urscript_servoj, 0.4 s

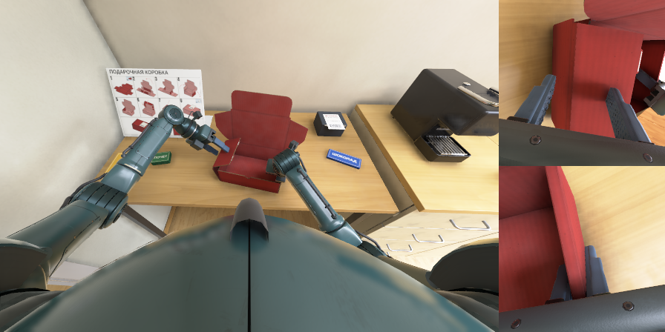R joints 17 8 -32 97 -3 -89 46, 494 -127 824, 44 -11 -89, -25 -97 0, 9. L joints 44 21 -33 67 74 -83 0, 555 114 895, 2 -64 -77, -33 -73 60, 60. Torso joints 452. Base. Head 0 52. Camera 102 0 1373, 62 0 -79, 0 -100 0
servoj([0.3031, 0.1390, -0.5517, 1.6917, -0.0578, -1.5497, 0.7954]) # right
rq_move(233) # right
servoj([0.7618, 0.3746, -0.5691, 1.1682, 1.2951, -1.4517, 0.0086]) # left
rq_move(115) # left
set_torso([0.452])
set_base([0.000, 0.000, 0.0000])
set_head([-0.0003, 0.9073])

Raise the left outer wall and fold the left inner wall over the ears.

servoj([0.2938, 0.1432, -0.5592, 1.6639, -0.0707, -1.5056, 0.8043]) # right
rq_move(238) # right
servoj([0.7470, 0.3381, -0.6297, 1.2230, 1.1913, -1.4056, 0.1075]) # left
rq_move(105) # left
set_torso([0.451])
set_base([0.000, 0.000, -0.0001])
set_head([0.0012, 0.9070])
